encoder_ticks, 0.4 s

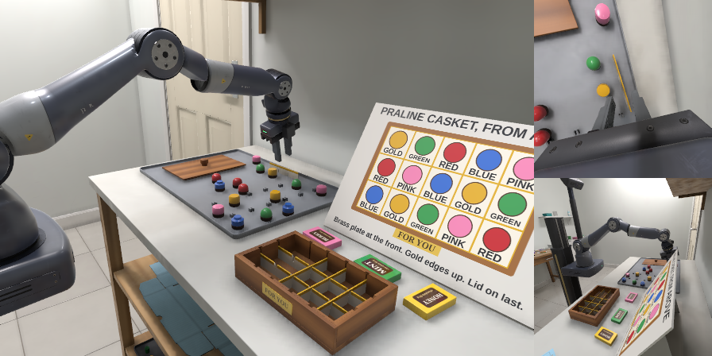R joints 3 71 28 11 64 -94, 790 -6 78, 31 15 -94, 95 -7 30, 31. Torso joints 426. Base. Camera 9 -754 393, 65 68 -34, 72 -69 1
2086,2852,2367,2168,2777,981,31,426,0,0,2048

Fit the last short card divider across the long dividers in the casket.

2080,2900,2322,2166,2774,987,13,426,0,0,2048
